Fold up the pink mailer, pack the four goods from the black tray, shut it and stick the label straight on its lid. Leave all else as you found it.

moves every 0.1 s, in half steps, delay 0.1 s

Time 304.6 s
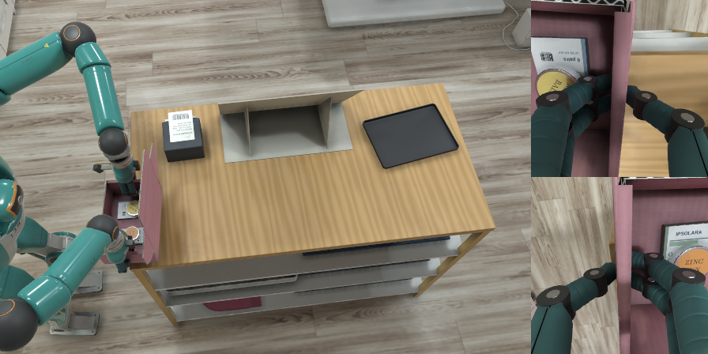C562 R403831364500600505496495600003t500491644i512512646m488512646e379737299 L401830418500600495497505600004t500511645i512490646m488490646e375751488

R511500500 L510500502
R523500502 L522500501
R540502503500498500500 L538502504500498500500
R556504503 L552504506
R565508503500498500500 L561508505500498500500
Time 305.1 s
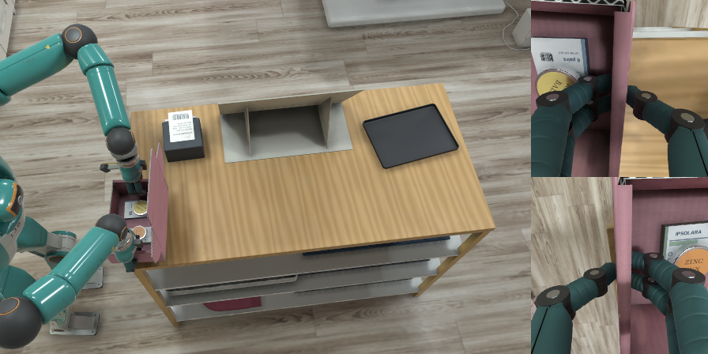C562 R410831364500600505495495600003t500491645i512512646m488511646e380739300 L407831418500600495496505600004t500511645i512490646m488490646e376752487

R568512504e518524528 L563512506500498500500
R560516503498498499500e517522530 L555516505500498500500
R545518503e514522524 L541518505
R528520501500498500500e509518515 L527520503501498498500
R515516500 L514516502
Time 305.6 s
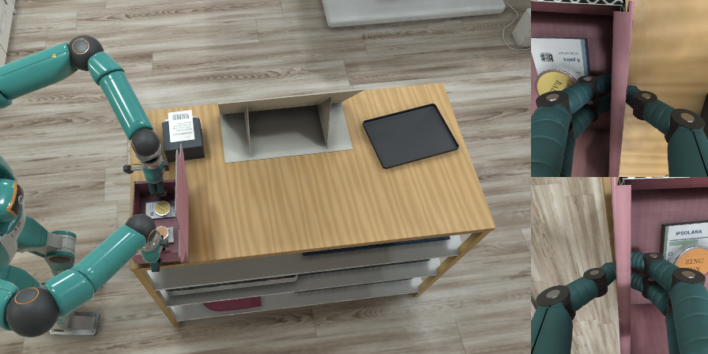C562 R424835366499600505494495600003t500491645i512512646m488511646e385745307 L421835419500600494494506600004t500511645i512490646m488490646e379757481

R505516498 L504516502
R501510498 L501508503
L499504502
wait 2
Rt500510496i500490496m500491496 Lt500489495i500509496m500510496
Rt500499500i500499500m500499500 Lt500500501i500501500m500501500
Rt500498500i500501500m500501500 Lt500502500i500499500m500499500
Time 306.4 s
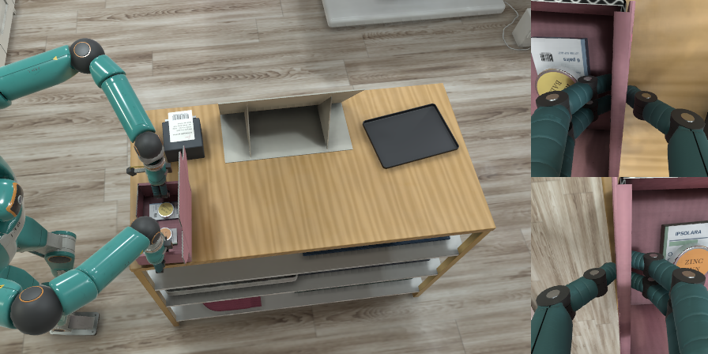C562 R426837366499600505493494600004t500491645i512512647m488512646e386747308 L422837419500600495494505600004t500511645i512490646m488490646e380758480

Rt500497500i500503500m500503500 Lt500503500i500498500m500498500
Rt500497500i500503500m500503500 Lt500504499i500497499m500497499
R500502500t500491500i500507500m500508500 L500502500t500508500i500492500m500492500
Ri500508499m500508499 Li500491500m500491500
Rt500493501i500505500m500505500 Li500493500m500494500
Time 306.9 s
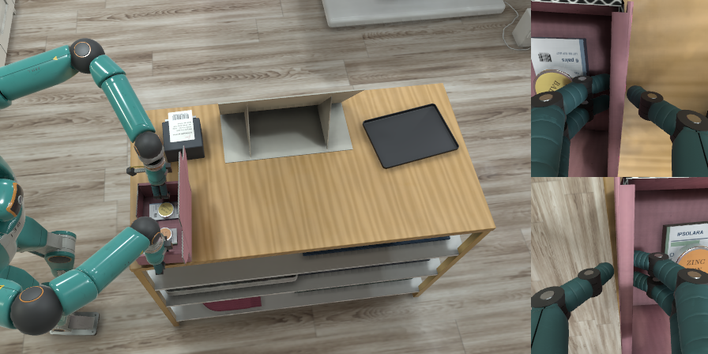C562 R426838365499600505493495600017t500484645i512518647m488518647e386747308 L422838419500600495494505600017t500518645i512484646m488484646e380758481

Ri500501500m500501500 Li500497500
Rt500498500 Lt500501500
Rt500499500 Lt500501500
R500498500 L500498500
hold
R500498500 L500498500
R500498500 L500498500
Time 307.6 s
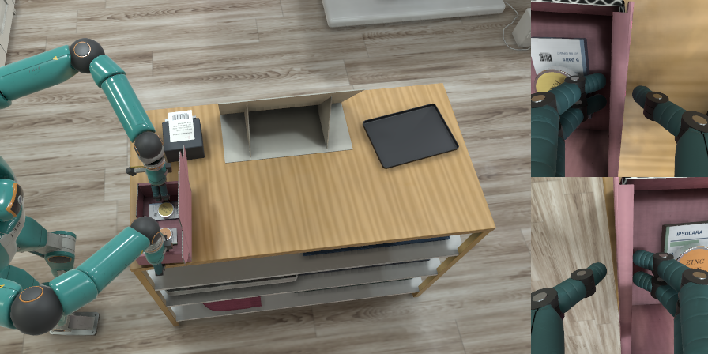C562 R426837365499600505493495600025t500479646i512520647m488521646e386747308 L422837419500600495494505600025t500521645i512479646m488480646e380758481

hold
R500488500 L500488500498504499500
R500470500501504498500 L500470500495512496500
R500450500503508499500 L500450500493522490500
R498438499504508500500 L499438502492528488500e481466527
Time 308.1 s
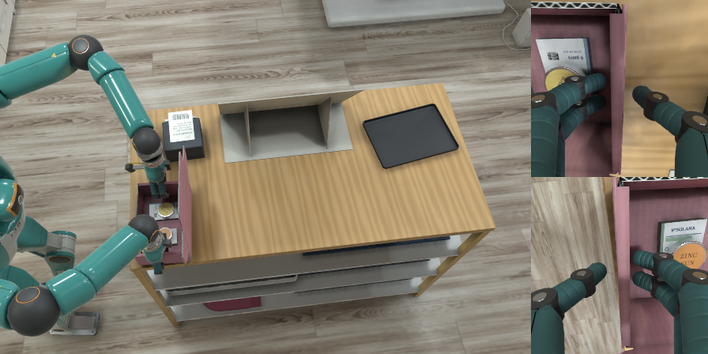C562 R426833365500600506495494600025t500479646i512520647m488520646e385746307 L422833419502600492500508600025t500522645i512479646m488480646e379757482

R498428504507514499500 L496436498489534486500e476466533
R499418506510522498500 L490442493484542482500
R498408514516536498500e475454478 L481458489481552478500
R496402523523550497500e468450473 L472480483480558476500
R494402528528560497500e467454472 L466498478480560476500
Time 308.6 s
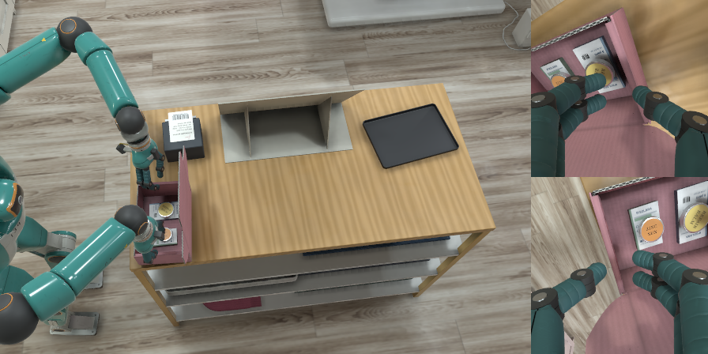C562 R425811368504599516518484597025t500479646i512520647m488520646e380735302 L420818417514596476541517590025t500522645i512479646m488479646e372751492

R496400529528562497500e463452475 L467500476479560473500
R493402530528562497500e463454479 L469502477479560473500
R493404530528564497500e462454483 L468504479478562475500
R501404533530564496500e465452495 L469504477478562475500
R511410534530562496500e470452508 L474512475479562473500
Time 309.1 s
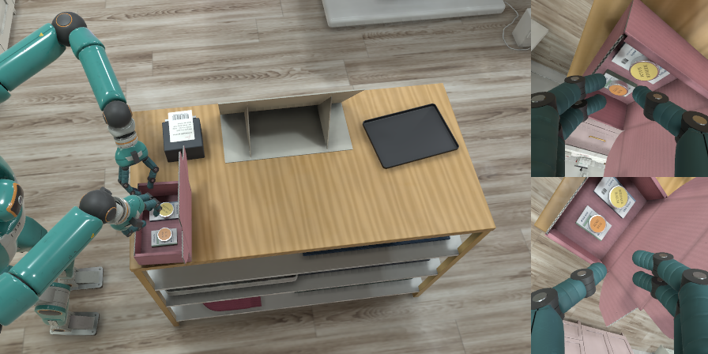C562 R424783376523591533566460564025t500479646i512520647m488520646e370723296 L411818411515585449586514549025t500522645i512479646m488479646e365756503

R534430537528562497500 L481532474480558476500
R565452545528562497500 L488550473483550479500
R576484545523552497500 L494558473488536484500
R567518537517536497500 L499552478495518491500
R546540525510520498500e523508541 L500536485
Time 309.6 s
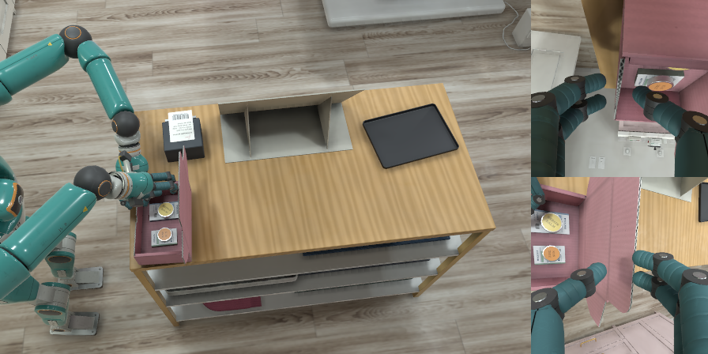C562 R438771387544582536585449511025t500479646i512520647m488520646e368714305 L407829403504574433600500506025t500522645i512479646m488479646e364770505

R527548514 L499516493500500500500
R512536508501502498500
R504520502
hold
L500500500
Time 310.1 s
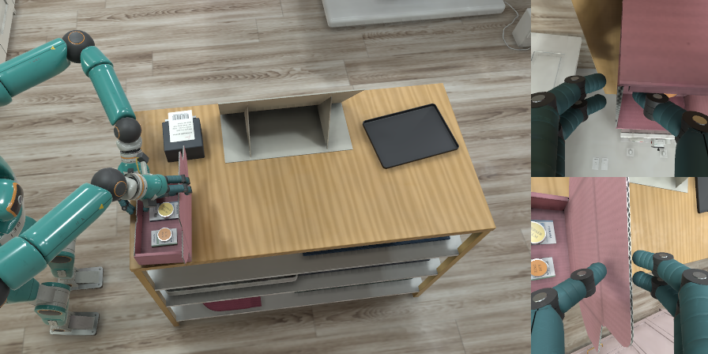C562 R444779390547581536586448505025t500479646i512520647m488520646e373717311 L407832402504574433600500506025t500522645i512479646m488479646e365773503

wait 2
Rt500504500i500495500m500496500 Lt500496500i500504500m500503500
Rt500505500m500495500 Lt500495500m500504500
Rt500505500i500495500 Li500505500m500504500
Rt500505500i500494500m500495500 Lt500495500i500505500m500504500
Rt500505500i500495500m500495500 Lt500495500i500505500m500504500
Rt500505500i500494500m500495500 Lt500495500i500505500m500504500
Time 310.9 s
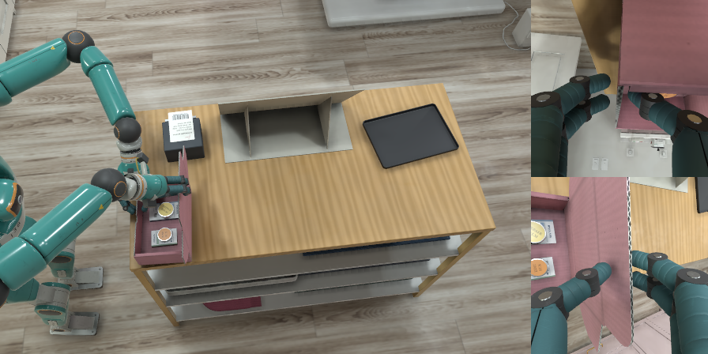C562 R444779390547581536586448505014t500484646i512515647m488516646e373717311 L407832402504574433600500506016t500516645i512484646m488483646e365773503

Rt500505500i500494500m500495500 Lt500495500i500505500m500504500
Rt500505500i500494500m500495500 Lt500495500i500505500m500504500
Rt500500499i500499499m500495500 Lt500495500i500505500m500504500
Rm500495500 Lt500495500i500505500m500504500
Rt500504498i500495498m500498499 Lt500500501i500501500m500505500
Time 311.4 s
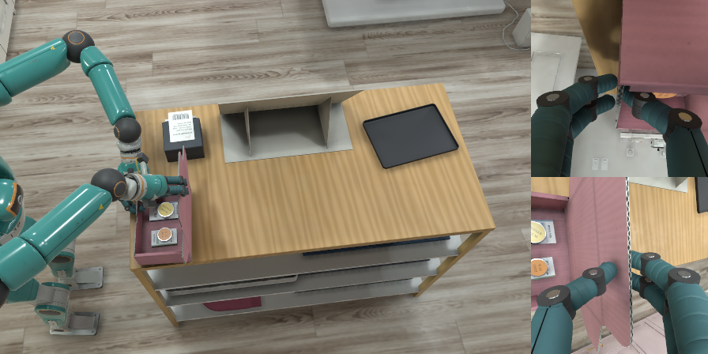C562 R444779390547581536586448505004t500489646i512511648m488509647e372717311 L407832402504574433600500506002t500509645i512490647m488489646e365773503

Rt500512496i500490497m500495497 Lt500501500m500505500
Rt500518493i500486495m500491495 Lt500495498i500505498m500502499
Rt500518492i500484494m500489495 Lt500488494i500509496m500506497
Ri500484493m500489495 Lt500482490i500513494m500510494
Lt500482490i500513494m500511494
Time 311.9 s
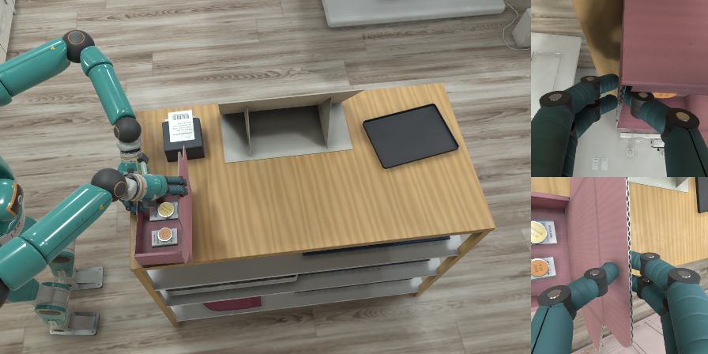C562 R444779390547581536586449505000t500491645i512509647m488506646e373717311 L407832402504574433600500506000t500508646i512492647m488492646e365773503

R500500500499500497500 Lt500483491i500513494
R496502500500500485500 Lm500511495
R489504500501498474500e472462505
R486506498502498470500
R484510497500498470500e479476502
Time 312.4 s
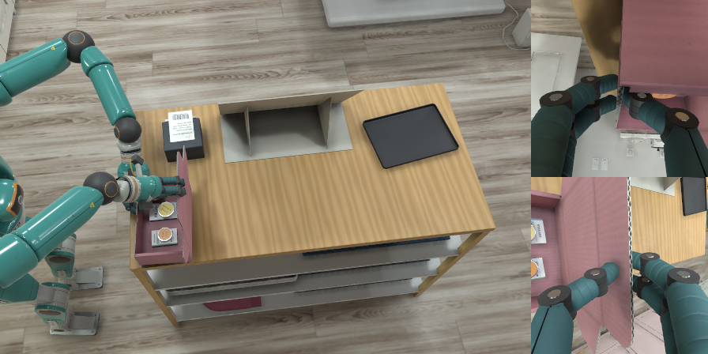C562 R443779390557574536578438505000t500491645i512510648m488506646e370713311 L407832402504574433600500506000t500507645i512492646m488492646e365773503

R484514497501498468500e498504486
R485518500501500468500e518532471
R487520501503500469500t500514493i500481491m500488494e532556464
R487522501504500467500e534564463
R485530500502500461500t500512494i500479490m500486493e543582469
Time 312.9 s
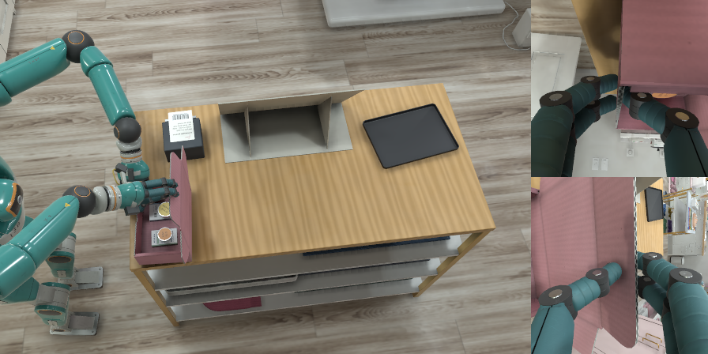C562 R439781390575553538557418503000t500494644i512513648m488508646e370715306 L407832402504574433600500506000t500507645i512492646m488492646e365773503

R476540500502500451500e554604478
R470546500505500441500t500509496i500477489m500485492e555614499 Le500494500
R470556500504500436500e557618525
R474556499504500436500t500511495i500483493m500487495e550618540
R482564501505500441500e543620546
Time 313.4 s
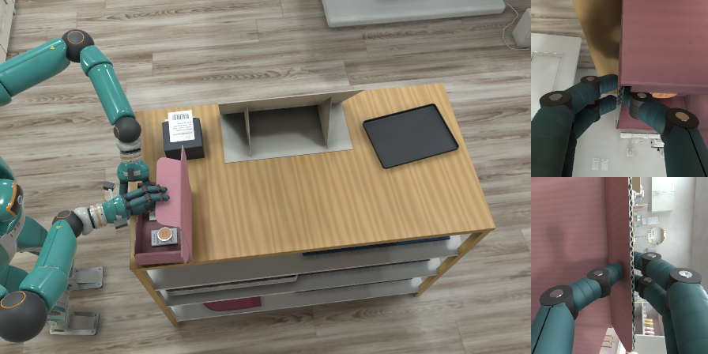C562 R432789389592509539509400501000t500495643i512510647m488508646e382740304 L407832402504574433600500506000t500507645i512492646m488492646e365773503

R493560501504500443500t500513493i500485494e532614547
R506556501503500449500e518606539
R513550501504500458500e506600520
R512534499502502477500i500487494m500485493e499568506
R505520498499502493500
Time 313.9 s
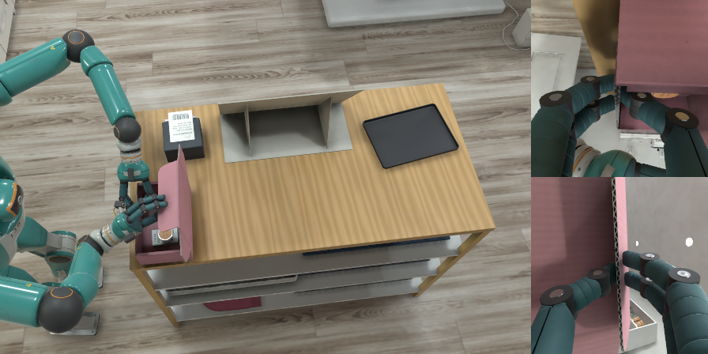C562 R432801390585465539463407496000t500494644i512509647m488511647e389768313 L407832402504574433600500506000t500507645i512492646m488492646e365773503

hold
Rt500515492i500488496
Rt500511494i500491497m500488495 Lt500488494i500510496m500508497
R503506499t500504498i500497499m500496499 Lt500496498i500504499m500503499
R503504499t500499500i500501500m500501500 Lt500501500i500499500m500499500
R503498497t500498500i500502500m500502500 L502498501t500502500i500498500m500498500
R503492497t500496500i500502499m500502500 L502498501t500503500i500497500m500497500
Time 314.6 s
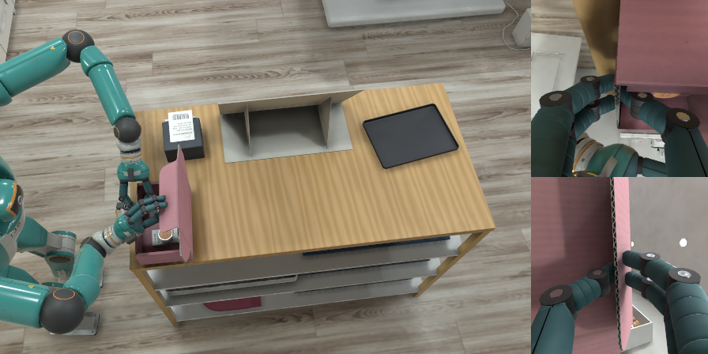C562 R432801390585464539462408497001t500493644i512511648m488512647e389771313 L406832402504574433600500506000t500508645i512492647m488491646e365773503

R501488498t500495500i500503499m500503499 Lt500504500i500496500m500496500
R497486497t500489501i500508499m500508499 L500498500t500511500i500490500m500489500
R495484498t500489501i500508498m500509499 L500498500t500510500m500492500
R488482497i500506498m500508499 L500496500m500494500
R470482489m500501500 L499486508
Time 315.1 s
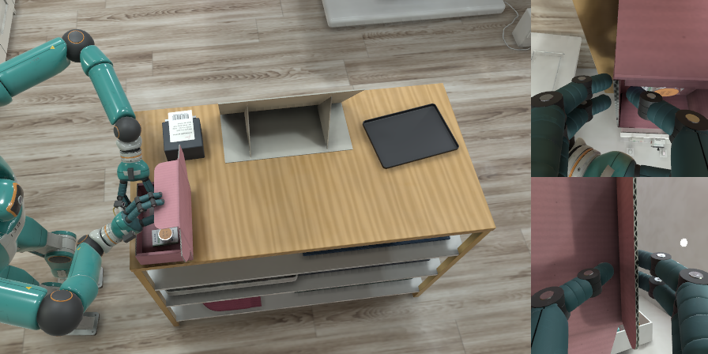C562 R431798390585464539463407497020t500484645i512521647m488520647e389769312 L407831402504574433600500506018t500518645i512483647m488483646e365773503

R457482479501500503500m500498500e491502465 L499474517
R469488462510494522500t500499500i500498499 L498464523t500501500m500499500
R491492448518490543500i500497500 L500458529498498499500
R501494439522486554500 L511454540495494498500
R504496438523484556500i500498501m500499500e440434399 L518458552492492499500e464480532
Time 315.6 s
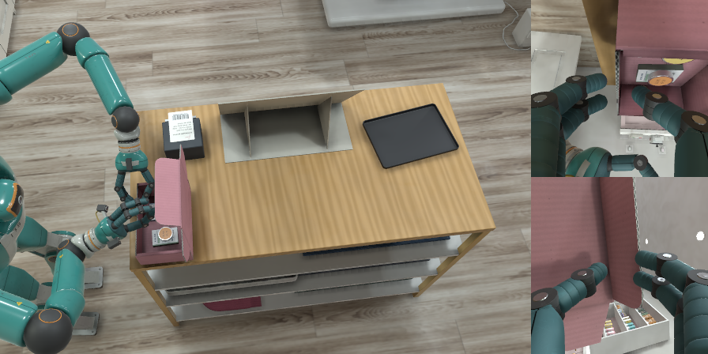C562 R424794382588476540479403490025t500479645i512522646m488521647e384765299 L407824407505574433600499506024t500521645i512480647m488480646e362769507

R504496438525484557500e426428401 L529464563488486497500e456484535
R504498438524484559500e410434403 L540466573485482493500e451492537
R502498437524484559500i500499500e397444406 L544466583484480493500e446496537
R504498438524484559500e395456420 L547464587481478494500e448498534
R515498443524484559500e405472438 L554460585479476493500e453498527
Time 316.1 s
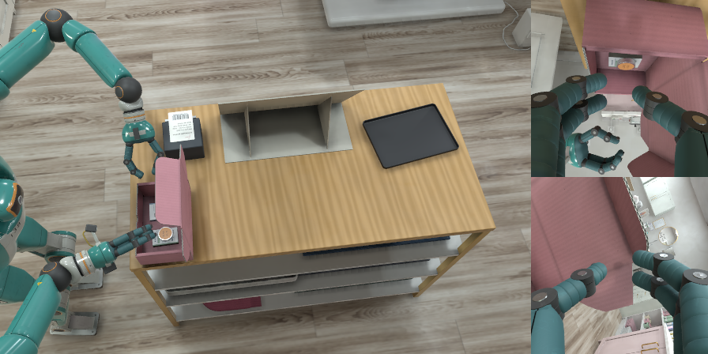C562 R425794365584513552534411468024t500479645i512520647m488520647e363748272 L416813425517565426598497520024t500521645i512480647m488480646e349765517

R526504448523484561500e428494455 L558458576480474491500
R539508456523484561500e463496479 L560454553482476492500
R549508463524482559500 L556454527484480493500e500518500
R553504469525482557500 L549460509487486494500
R553502469523484556500e546462545 L540468505491488496500
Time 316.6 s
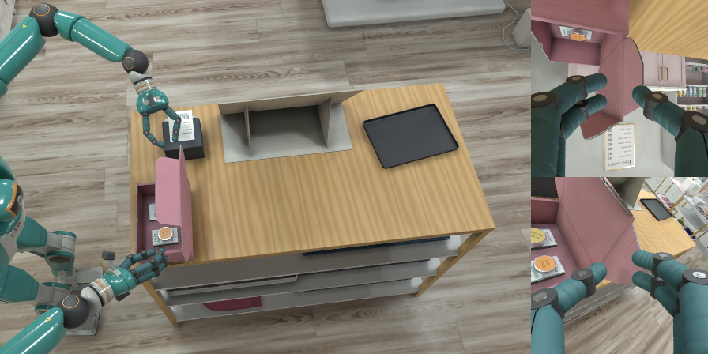C562 R432795352560540569578453459024t500479645i512520647m488520647e348743263 L431800441538550422591496541024t500521645i512480647m488480646e342766521

R548506471520486553500e555474549 L522484501
R542502475518488543500e551492543 L506494501498498499500
R522502486511492525500
L498502499
hold
